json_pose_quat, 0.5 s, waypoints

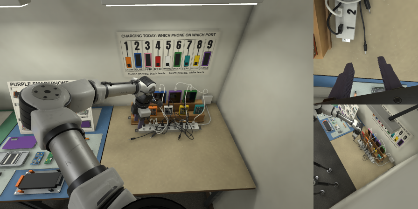R 739 68 132, -8 24 -97, -93 -38 -1, 43. Base. Head -3 44. Camera 252 -4 726, 72 -3 -69, -5 -100 0
{"arm": {"position": [0.739, 0.068, 0.132], "rotation": [0.077, -0.823, 0.554, 0.101], "gripper": 0.043}, "base": [0.000, 0.000, 0.000], "head": [-0.047, 0.767]}

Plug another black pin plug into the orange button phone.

{"arm": {"position": [0.731, 0.101, 0.052], "rotation": [0.141, -0.761, 0.613, 0.160]}, "base": [0.000, 0.000, 0.001]}
